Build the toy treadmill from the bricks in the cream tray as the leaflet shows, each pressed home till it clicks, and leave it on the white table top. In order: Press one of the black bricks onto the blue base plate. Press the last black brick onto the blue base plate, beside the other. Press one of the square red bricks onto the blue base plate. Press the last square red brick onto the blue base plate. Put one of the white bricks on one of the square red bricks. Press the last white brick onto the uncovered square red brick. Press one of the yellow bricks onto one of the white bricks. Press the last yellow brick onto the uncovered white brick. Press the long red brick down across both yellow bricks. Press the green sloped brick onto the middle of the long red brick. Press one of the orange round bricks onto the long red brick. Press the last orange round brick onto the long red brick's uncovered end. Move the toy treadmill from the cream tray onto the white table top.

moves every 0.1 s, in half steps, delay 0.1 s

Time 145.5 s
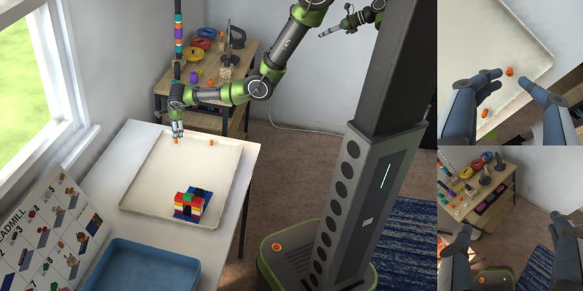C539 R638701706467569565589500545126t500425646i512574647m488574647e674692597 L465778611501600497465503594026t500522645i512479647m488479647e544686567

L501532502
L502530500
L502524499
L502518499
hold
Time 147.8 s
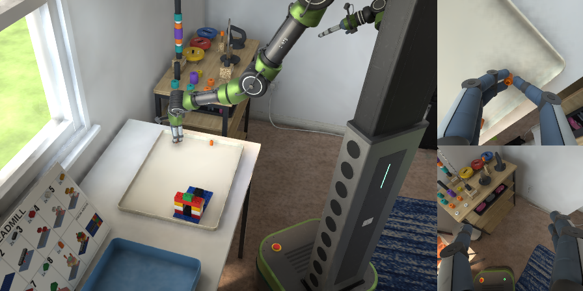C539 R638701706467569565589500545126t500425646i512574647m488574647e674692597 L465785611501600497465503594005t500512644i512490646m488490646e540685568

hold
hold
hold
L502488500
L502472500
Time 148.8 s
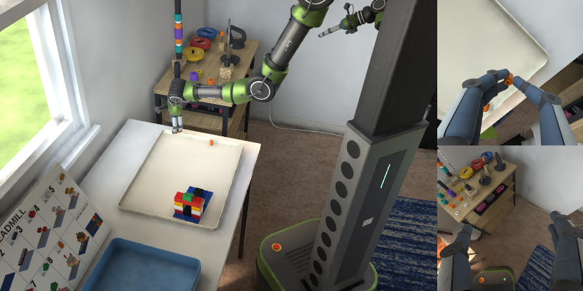C539 R638701706467569565589500545126t500425646i512574647m488574647e674692596 L465767611501600497466503594004t500512644i512490647m488491646e548688565

L518406434500504500500
L527434404500504500500
L532462384500504500500
L534484375500504498500
L535496373499506498500
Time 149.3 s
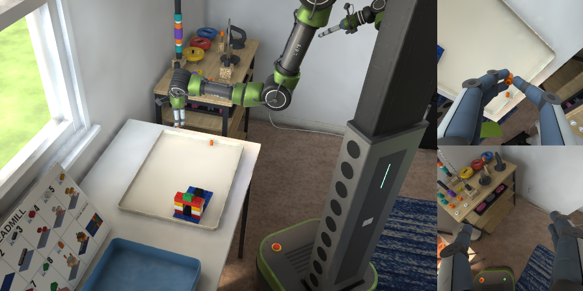C539 R638701706467569565589500545126t500425646i512574647m488574647e674692597 L470753591500600498469502595004t500512645i512490647m488492646e560691558

L535500373498506500500
L535500373498506500500
L535500373500506500500
L535498373500506500500
L535498373498506500500
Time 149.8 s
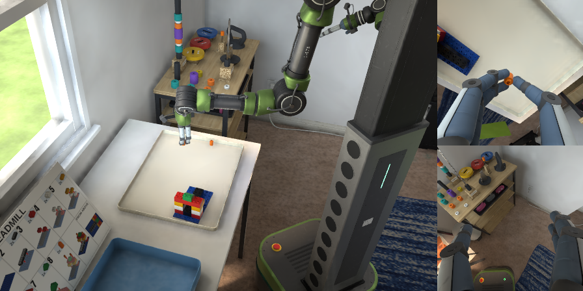C539 R638701706467569565589500545126t500425646i512574647m488574647e674692597 L477753563500600498474502596004t500512645i512491646m488492646e568692554

L535500373
L535500373499506498500
L535500373
L535498373498506500500
L535500371498504500500
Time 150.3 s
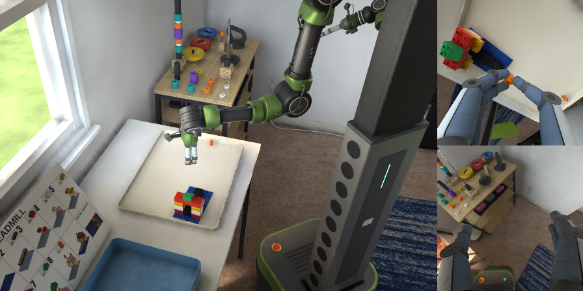C539 R638701706467569565589500545126t500425646i512574647m488574647e674692597 L485753536501600498477502597004t500512645i512491646m488492646e568692552

L535502371498504500500
L533504372498504500500
L530514384
L525524405
L520532435499502498500
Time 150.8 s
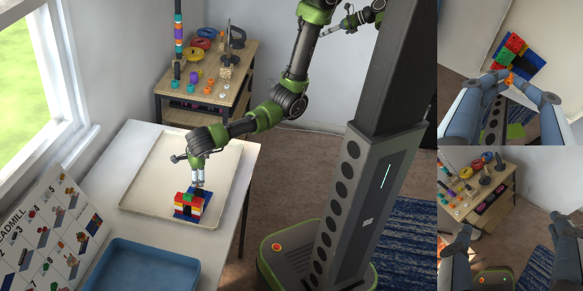C539 R638701705467569565589500545126t500425646i512574647m488574647e674692597 L492755510500600498480502598004t500512645i512491646m488492646e563691545

L511534464
L506528485
hold
hold
L502500500
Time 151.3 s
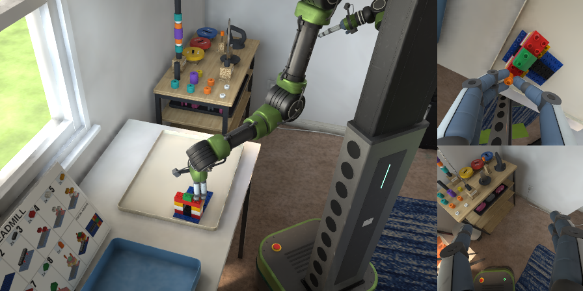C539 R638701706467569565589500545126t500425646i512574647m488574647e674692597 L493761505501600497481503598004t500512645i512491646m488492646e561691543

hold
hold
L502502499496500501500
L503506497493500502500
L502510499
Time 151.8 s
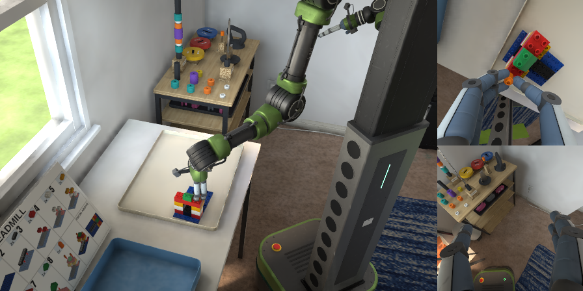C539 R638701705467569565589500545126t500425646i512574647m488574647e674692597 L493761505501600496481505598004t500512645i512491646m488492646e562691544

L500510498496500501500
L502508499
L502508499
L502508499
L502508500
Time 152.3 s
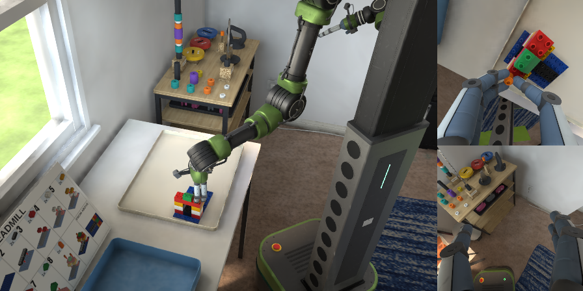C539 R638701706467569565589500545126t500425646i512574647m488574647e674692597 L493763505501600494481506598004t500512645i512491646m488492646e562691544

L500508500
L502508500
hold
hold
L500502500
L500500500
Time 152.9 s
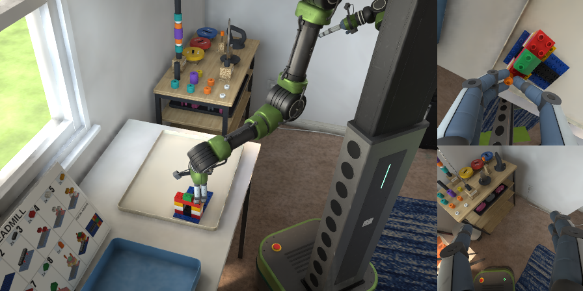C539 R638701706467569565589500545126t500425646i512574647m488574647e674692597 L493764505500600494481506598004t500512645i512491646m488492646e562691544

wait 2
Lt500495499i500505498m500503499
L502500499t500498499i500502499m500501499
Lt500501500i500499500m500499500
Lt500502500i500498500m500498500
Lt500504500i500497500m500496500
Lt500505500i500496500m500495500
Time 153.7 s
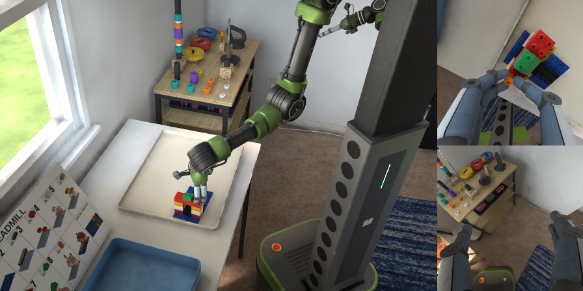C539 R638701706467569565589500545126t500425646i512574647m488574647e674692597 L493764505500600494481506598007t500513645i512488647m488491646e562691544

Lt500511500i500490499m500488500
Lt500512501i500489500m500489501
Lt500511501i500493500m500492500
Lt500508501i500498500m500497500
L500496500t500506501
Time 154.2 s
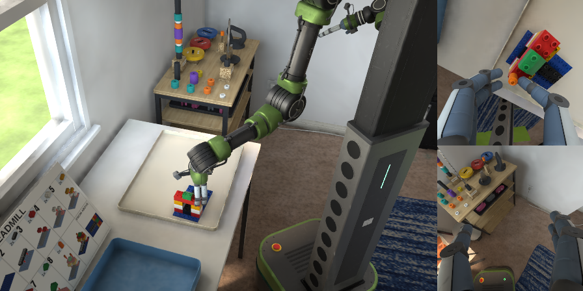C539 R638701705467569565589500545126t500425646i512574647m488574647e674692597 L493764504500600494481506598028t500524644i512478646m488479646e562691544

L498484500500496500500i500501500
L497468497500488500500t500503501
L493464494501472502500t500496500
L492472490503454503500t500494500
L495480488503440505500
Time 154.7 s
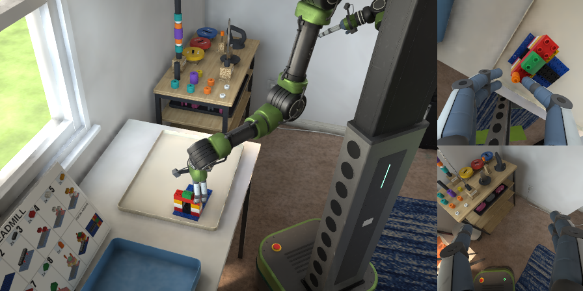C539 R638701706467569565589500545126t500425646i512574647m488574647e674692597 L492760504501600494470506595031t500527645i512479646m488479646e563691545

L500484490503432505500
L506488491503430505500
L510490492503430503500t500499500
L515492496503430503500
L521496499503430503500
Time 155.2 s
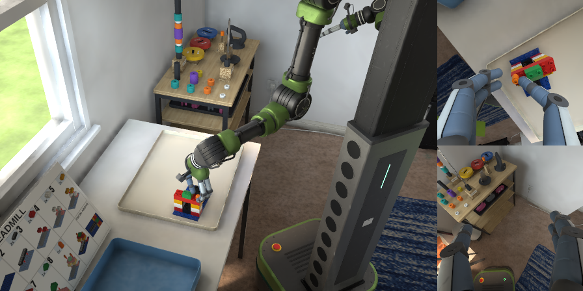C539 R638701706467569565589500545126t500425646i512574647m488574647e674692597 L492757502500600497427502569026t500522645i512479646m488479646e570692549

L525502500503430503500
L526506502503432503500
L525510506501440502500
L523514508502452500500
L515520506500470500500
